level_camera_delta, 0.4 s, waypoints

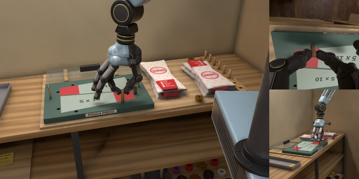R -49 496 892, -9 100 -2, -96 -9 -25, 5, tips 0 -16 175, 30 95 176, 0 13 177, -30 96 175. Camera 582, -1 49 87, 100 1 0

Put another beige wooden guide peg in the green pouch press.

R500511500500500500495t500521490i500500500m500469484r500499501
